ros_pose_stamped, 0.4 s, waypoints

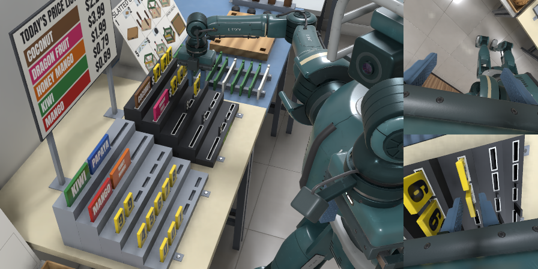R 255 -620 130, 0 0 -100, -86 51 0, 28. L 269 318 543, 0 0 -100, 0 -100 0, 110. Base. Camera 516 598 1025, -17 -73 -67, -98 21 1
right_pose: {position: {x: 0.2551, y: -0.6199, z: 0.1301}, orientation: {x: 0.495, y: -0.869, z: 0.000, w: 0.001}}
right_gripper: {position: 0.0281}
left_pose: {position: {x: 0.2685, y: 0.3182, z: 0.5431}, orientation: {x: 1.000, y: 0.000, z: 0.001, w: 0.000}}
left_gripper: {position: 0.1100}
base: {forward: 0.0000, left: 0.0000, turn_left: 0.000}

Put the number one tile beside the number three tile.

right_pose: {position: {x: 0.2616, y: -0.5995, z: 0.1722}, orientation: {x: 0.496, y: -0.869, z: 0.002, w: -0.001}}
base: {forward: -0.0001, left: 0.0000, turn_left: 0.000}
